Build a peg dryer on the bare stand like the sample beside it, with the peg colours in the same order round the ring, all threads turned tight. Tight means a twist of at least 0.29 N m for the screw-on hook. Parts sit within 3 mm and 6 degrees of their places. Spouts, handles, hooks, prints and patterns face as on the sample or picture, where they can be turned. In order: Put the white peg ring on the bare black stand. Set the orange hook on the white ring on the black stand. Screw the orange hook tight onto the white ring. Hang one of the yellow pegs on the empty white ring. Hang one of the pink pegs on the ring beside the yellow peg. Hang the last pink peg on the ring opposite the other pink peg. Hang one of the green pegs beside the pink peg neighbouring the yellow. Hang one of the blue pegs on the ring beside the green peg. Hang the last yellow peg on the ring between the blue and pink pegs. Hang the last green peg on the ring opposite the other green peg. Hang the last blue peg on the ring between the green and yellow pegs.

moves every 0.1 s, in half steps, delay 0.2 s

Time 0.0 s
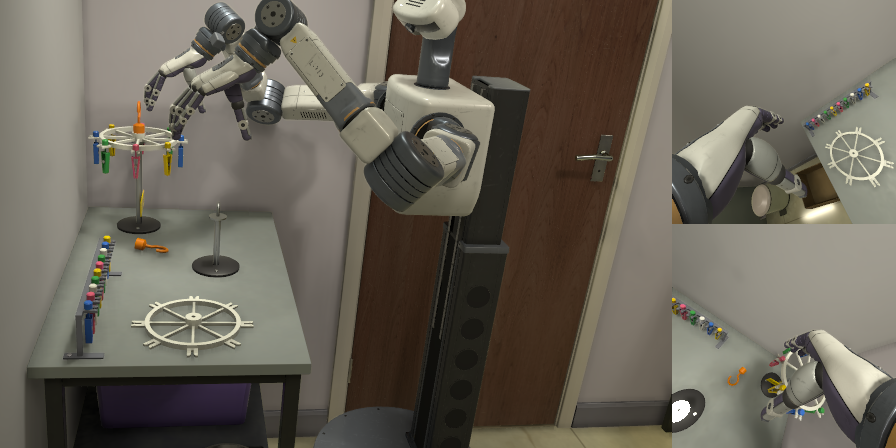C521 R413600671500600500402500483096t515488623i521606624m504606625r487607622l472604602e460605735 L451583560500600500598500518096t515512623i521394624m504394625r487393622l472396602e531582525

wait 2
Li501500500r500511501l500502501
Li502500500m501500500r500542494l502524507
Li502500500m502500500r502563467l506554496
Lr503550448l507561468
Ll505538455
Ll501511465
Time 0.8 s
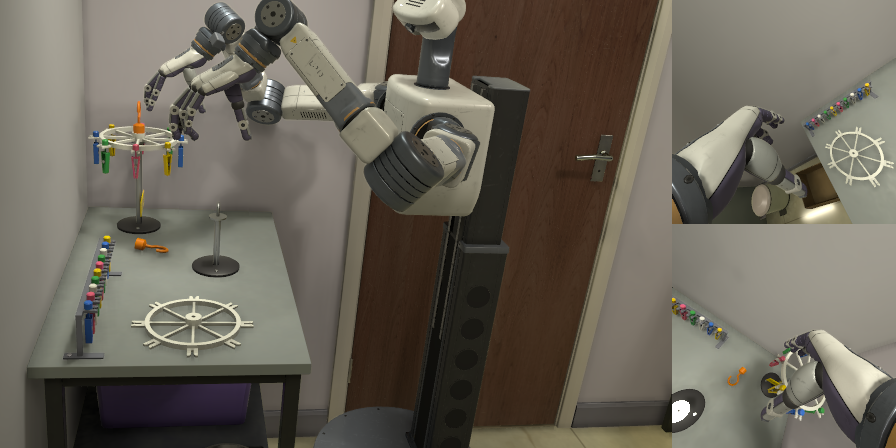C521 R413600671500600500402500483096t515488623i521606624m504606625r487607622l472604602e460605735 L451583560500600500598500518096t515512623i523394624m506394625r489457590l477451597e531582525

Ll500500486
Lt500499500i501501500m500501500r500499495l500499494
R494490499e498486500 L504508503500504500500t500488501i501515501m500512500
R486472496498498500500e497468504 L511522506500508500500i500515501
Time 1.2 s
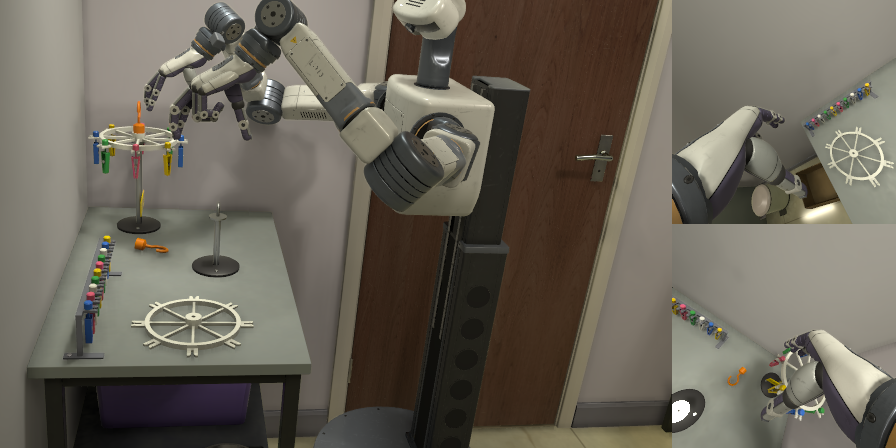C521 R413600671500600500402500483096t515488623i521606624m504606625r487607622l472604602e460605735 L451583560500600500598500518096t515512623i523395624m506394625r490460570l478462563e531582525

R475446494496494499500e497436508 L521542509500516500500t500486501i500513500m500512500r500500499
R463424491492492497500e496416497 L531562512500524500500t500488500i500512500m500512500
R453406489492492497500 L538578515500530500500t500487500i500511500m500512500
R451398487490492497500 L542586518500532500500t500495500i500505500m500511500
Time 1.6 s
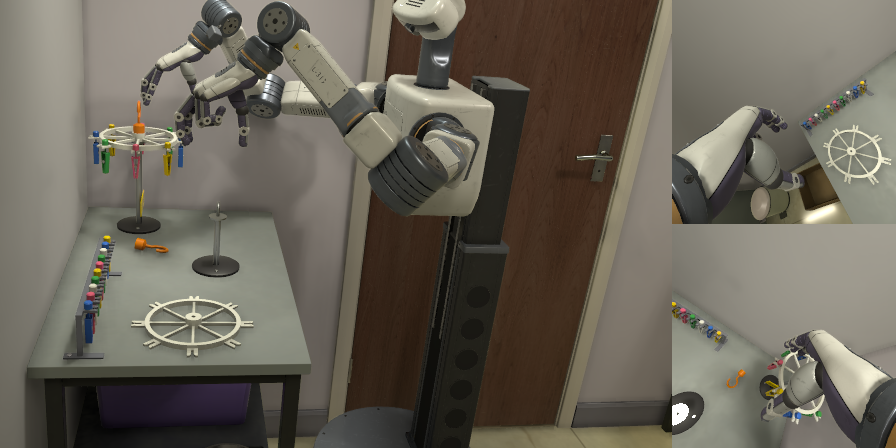C521 R410593671501600499402500480096t515488623i521606624m504606625r487607622l472604602e460595735 L453588561500600500599500511073t515498624i524411625m506408625r490459566l479461560e536586522

R450398485492492499500 L542586518500532500500t500496500i500503500m500505500
R451402487492492499500 L540580518500530500500t500497500i500502500m500504500
R459420490494494499500 L534566515502526500500t500496500
R469440494494496499500 L525548512502520500500i500502500m500503500
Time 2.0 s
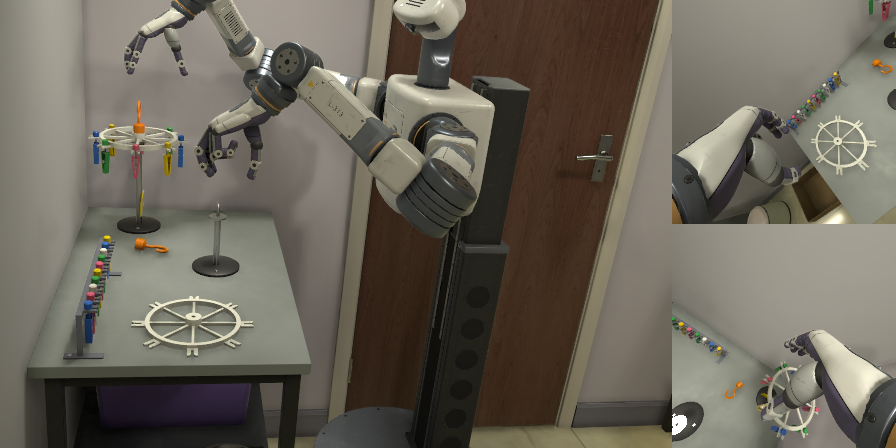C521 R399572668504600493403502474096t515488623i521606624m504606625r487607622l472604602e459579725 L462606565500600499599500487053t515488624i524420625m506420625r490460566l479461560e548592519

R480464495 L515528508t500489499i499506500m500506499r500500498l501499498
R490484499 L503512505500504500500t500499500i500499500m501500500r499500500l500499500
L500504502i500498500
Lm500497500r500500501l500500501
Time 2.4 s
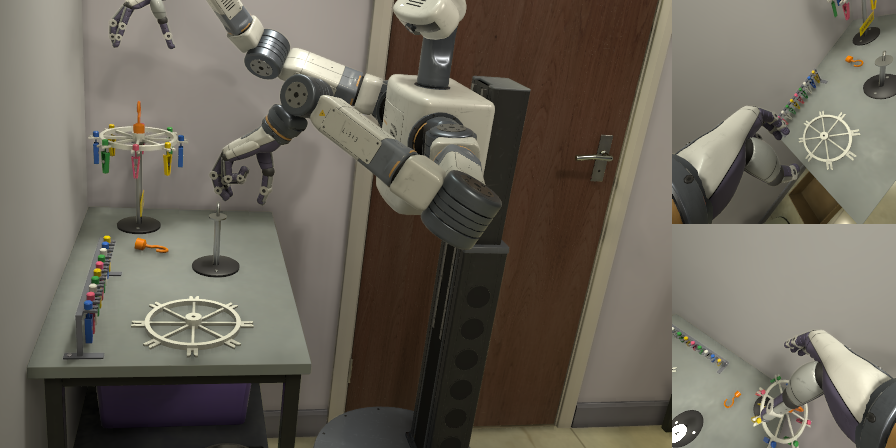C521 R395563667505599490404502472096t515488623i521606624m504606625r487607622l472604602e461571719 L466613567500600500598500478041t515481624i523424625m506424625r490460565l479461559e554594518

R500500500
B500501499
B500506490
B500515475
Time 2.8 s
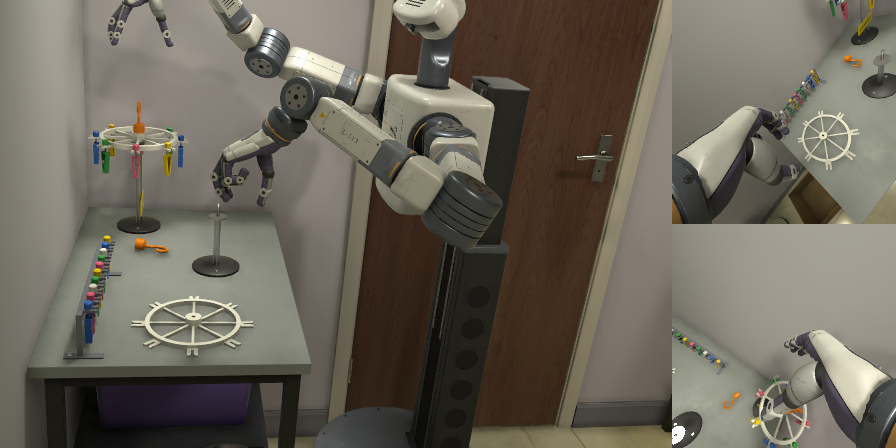C521 R395563667504599490404501472096t515488623i521606624m504606625r487607622l472604602e461571719 L466613567500600500598500478048t515485624i524421625m506422625r490460566l479461560e554594518

B500526458
B499535444
B497540435
B495543430
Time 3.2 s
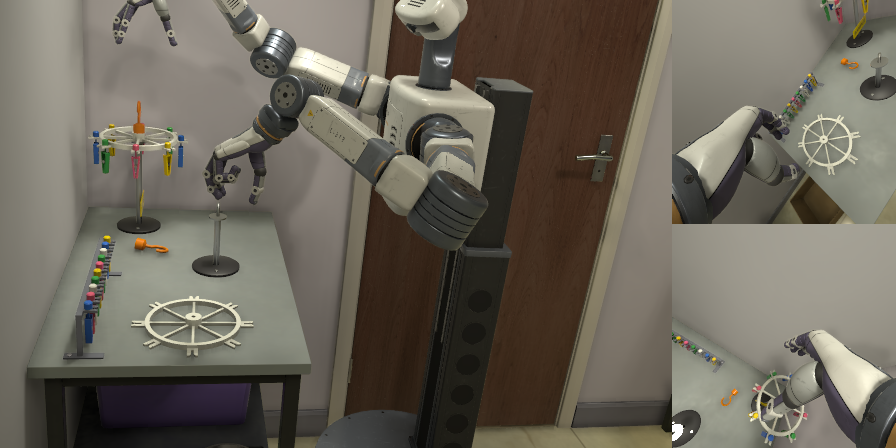C521 R397563675503599490402501481096t515488623i521606624m504606625r487607622l472604602e469571721 L459613569500600500595500470048t515485624i524421625m506422625r490460566l479461560e540594511

B493543431
B492540434
B492533443
B492525456
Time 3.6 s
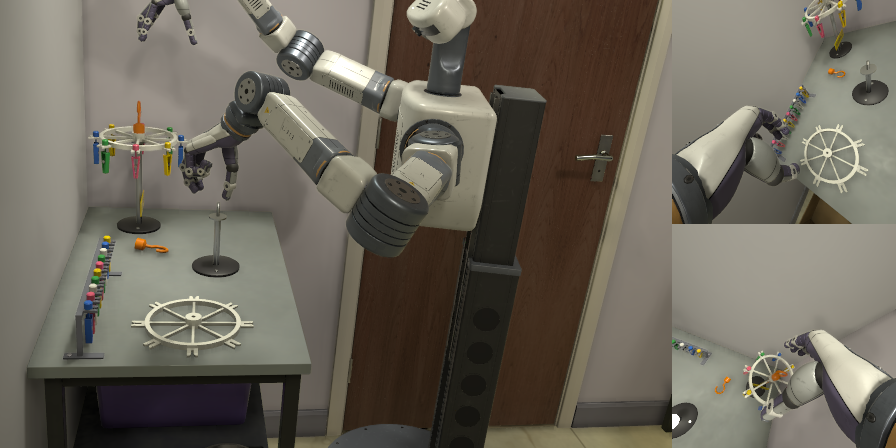C521 R410563693501599489400501503096t515488623i521606624m504606625r487607622l472604602e488571723 L446613576500600500586500449048t515485624i524421625m506422625r490460566l479461560e515594503

B494515473
B498505490
hold
hold
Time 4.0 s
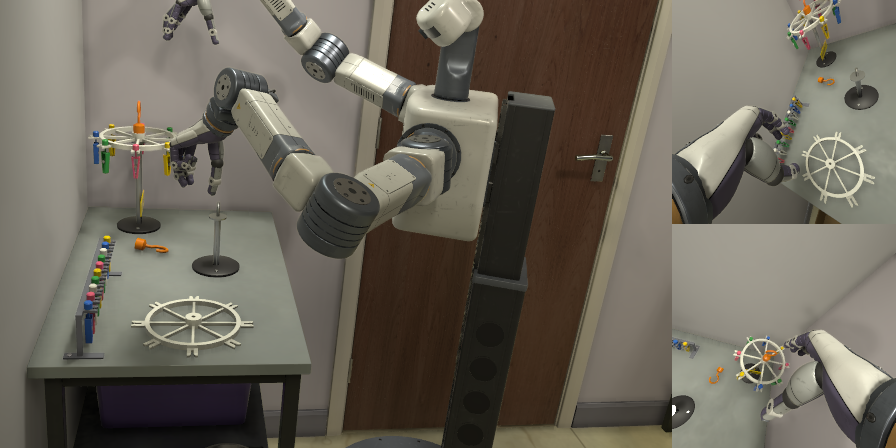C521 R417563699500599489401501512096t515488623i521606624m504606625r487607622l472604602e498571722 L443613580500600500581500442048t515485624i524421625m506422625r490460566l479461560e505594501

hold
hold
hold
hold
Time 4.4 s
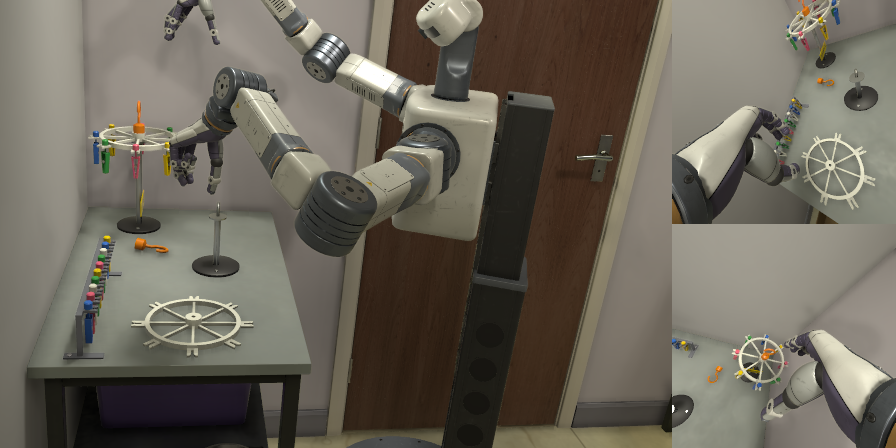C521 R417563700500599489401501512096t515488623i521606624m504606625r487607622l472604602e498571723 L443613580500600500581500442048t515485624i524421625m506422625r490460566l479461560e505594501

hold
hold
hold
Ri501500500r500489501l500498501
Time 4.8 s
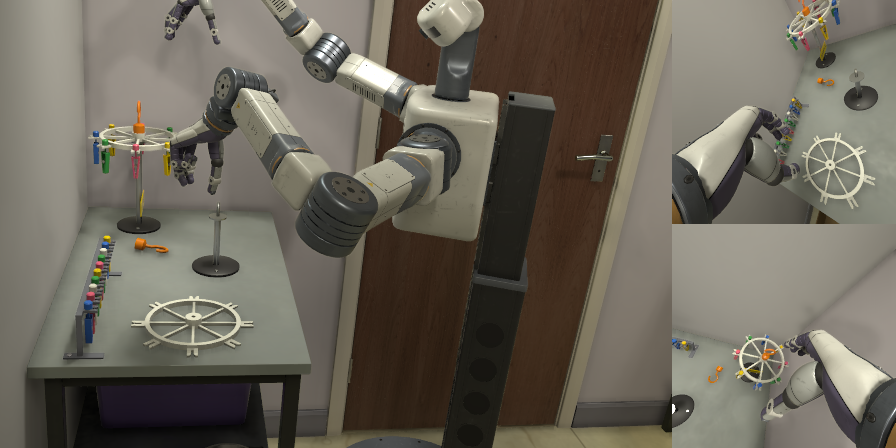C521 R417563700500599489401501512096t515488623i521606624m504606625r487607622l472604602e498571722 L443613580500600500581500442048t515485624i524421625m506422625r490460566l479461560e505594501

Ri502500500m501500500r500458494l502476507
Ri502500500m502500500r502437467l506446496
Rm502500500r503450448l507439468
Rl504464454
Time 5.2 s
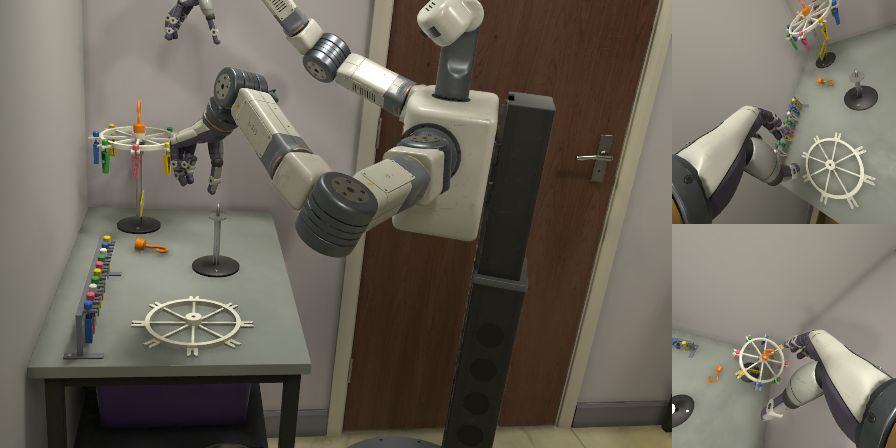C521 R417563699500599489401501512096t515488623i523605624m505606625r487576620l473589608e498571722 L443613580500600500581500442048t515485624i524421625m506422625r490460566l479461560e505594501

Rl502490464
Rl500501484
Rt500501500i500499500m500499500r500501495 Lt500499500i500501500m500501500
R499512494502494500500t500512501i500485501m500488500l500500498 L500512500
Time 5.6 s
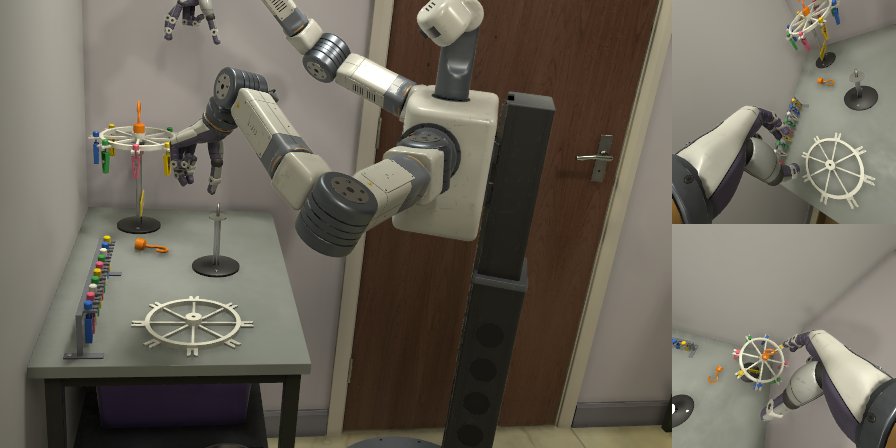C521 R417563700500599489401501512096t515488623i523606624m506606625r490539571l479539563e498571722 L443613580500600500581500442048t515485624i524421625m506422625r490460566l479461560e505594501

R498530486508488501500 L500530500
R495552477512480502500t500514501i501487500m500488500 L500558500
R494568471516474502500t500512500i501489500m500488500 L498580498
R493578467518468502500t500513500i500488500m500488500 L498600498
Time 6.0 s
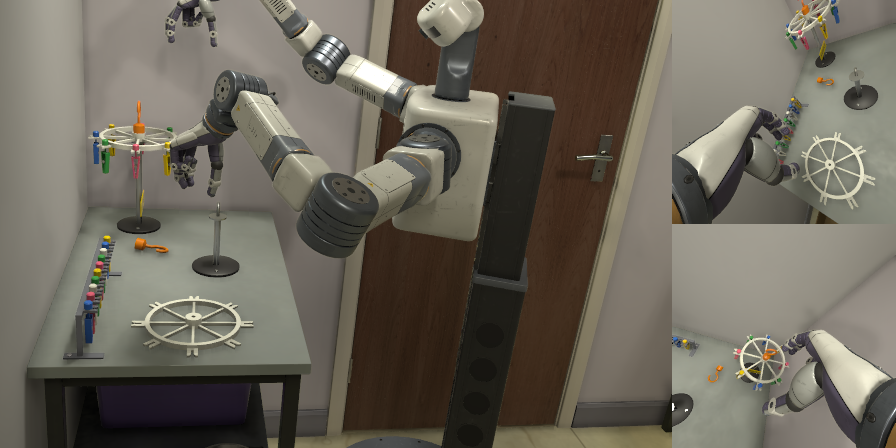C521 R417566698500600492400500507080t515499624i523591625m506595625r490540566l479539560e497575723 L443616580500600500581500442047t515484624i524422625m506422625r490460566l479461560e507595500

R493586463520464505500t500513500i500489500m500488500 L500608500
R495588461522462505500t500505500i500495500m500495500 L500610500
R495592461521462507500t500503500i500497500m500495500 L502612500
R493590461521462507500t500498500i500499500m500499500 L502614500
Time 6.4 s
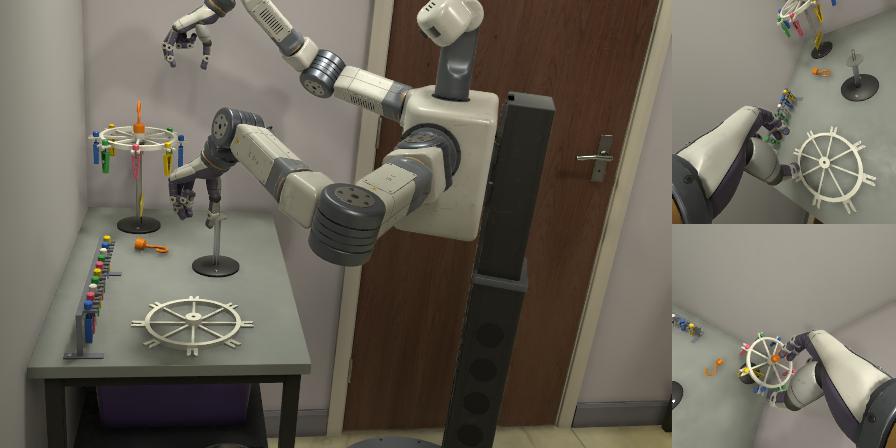C521 R415584691497600506402498483049t515515624i524577625m506580625r490540566l479539560e496586726 L443638580500600500581500442047t515484624i524422625m506422625r490460566l479461560e510597499

R493592463519462507500t500508499i499495499m500495499r500500499l500500499 L500614500
R493590463519462509500t500501500i500499500m500499500l501500500e509554511 L498608500
R495590465519462511500t501511499i500495500m500494499r500500498l500500499e509550511 L500602500
R495588465519462511500t500499500i500502500m501500500r500500501l500500501 L500586500500500500500
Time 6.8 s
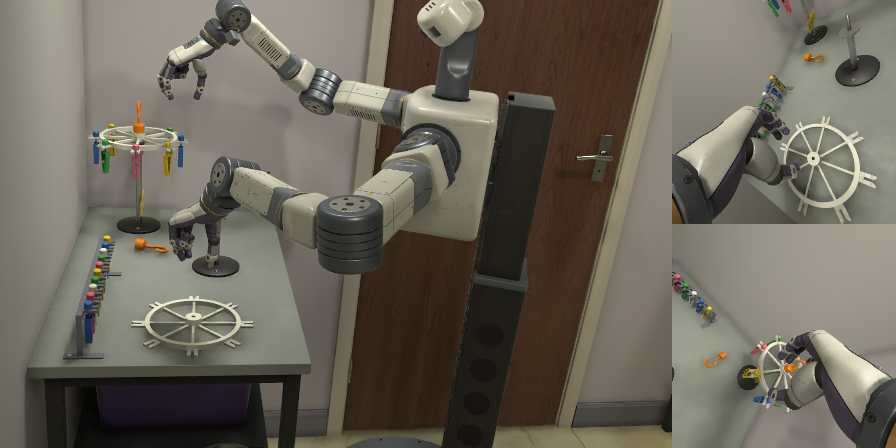C521 R414599685490598517408498461043t515518624i523574625m506577625r490540566l479539559e497598727 L443657580500600500581500442047t515484624i524422625m506422625r490460566l479461560e510601499

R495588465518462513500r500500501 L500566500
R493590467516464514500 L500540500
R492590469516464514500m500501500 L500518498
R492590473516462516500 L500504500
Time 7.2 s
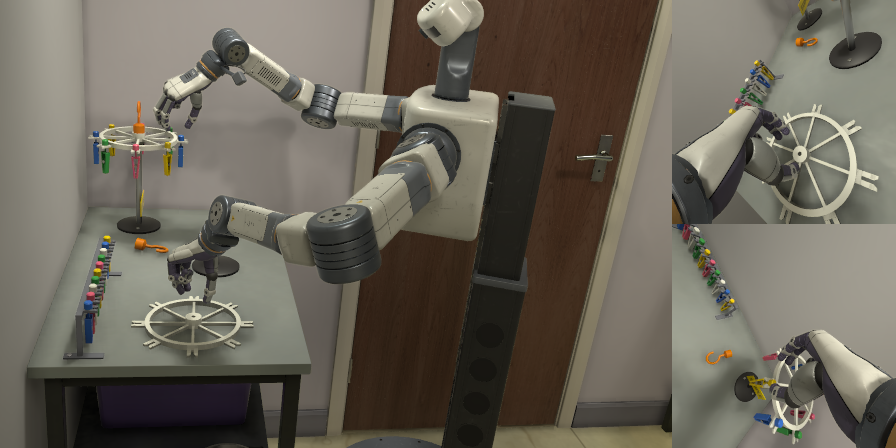C521 R412616678477594526421498439042t515519624i523575625m507576625r490540566l479539560e499608728 L443673580500600500581500442047t515484624i524422625m506422625r490460566l479461560e509605500

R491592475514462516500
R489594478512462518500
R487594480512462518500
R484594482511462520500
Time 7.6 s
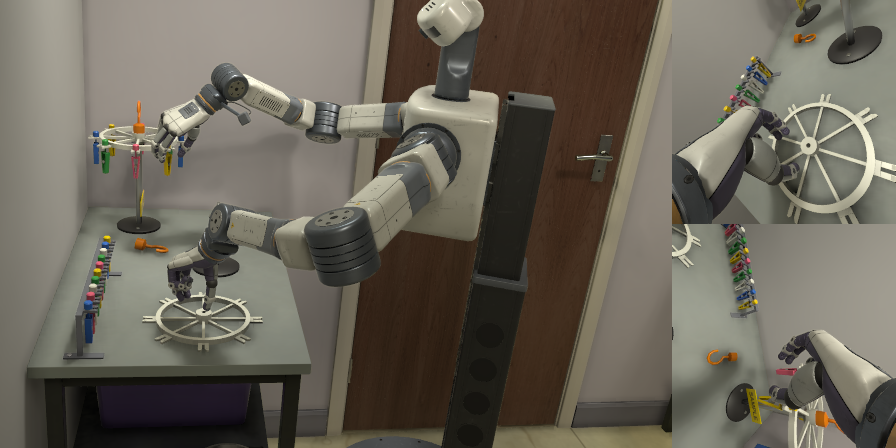C521 R410633673461588527439497421044t515518624i523576625m507577625r490540566l479539560e502618729 L443674580500600500581500442047t515484624i524422625m506422625r490460566l479461560e509605500

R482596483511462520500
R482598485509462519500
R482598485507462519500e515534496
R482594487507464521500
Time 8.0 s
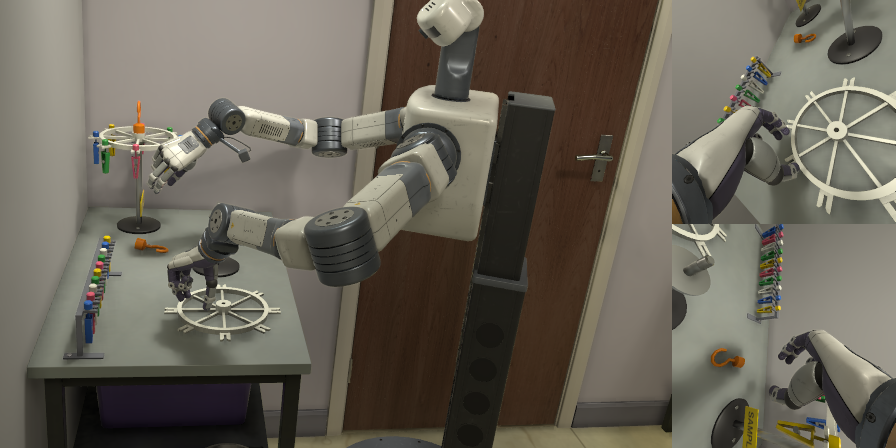C521 R406654669442579520464498407044t515518624i523576625m507577625r490540566l479539560e506627729 L443674580500600500581500442047t515484624i524422625m506422625r490460566l479461560e509605500

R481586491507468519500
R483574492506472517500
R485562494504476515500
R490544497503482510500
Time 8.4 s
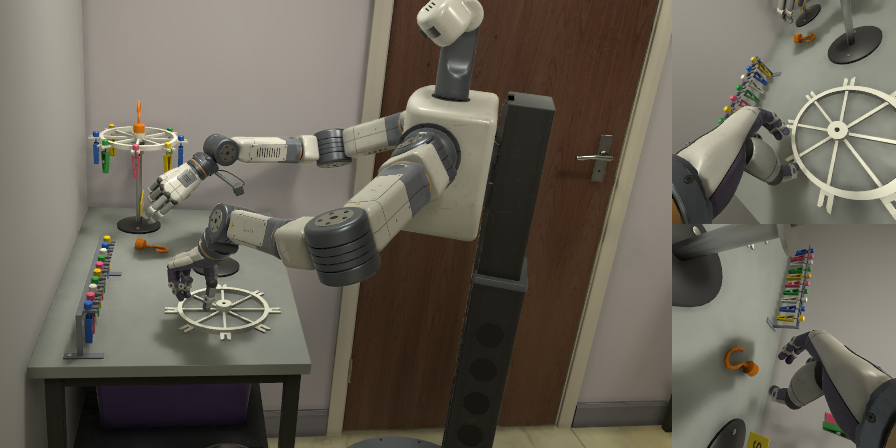C521 R402669667431571511483499401044t515518624i523576625m507577625r490540566l479539560e507633726 L443674580500600500581500442047t515484624i524422625m506422625r490460566l479461560e509605500

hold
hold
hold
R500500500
